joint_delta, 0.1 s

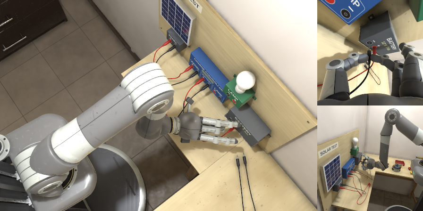R joints 4 54 3 132 51 -90 57, 630 -122 135, 84 -42 -35, 4 -59 81, 4, tips 0 -17 158, 30 89 178, 0 11 160, -30 89 179. Torso joints 844. Base. Camera 272 -275 1388, 15 26 -95, 85 -52 0

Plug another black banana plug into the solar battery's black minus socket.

R500500500500500500500496t500511494i500504499m500483490r500503499 B500500500
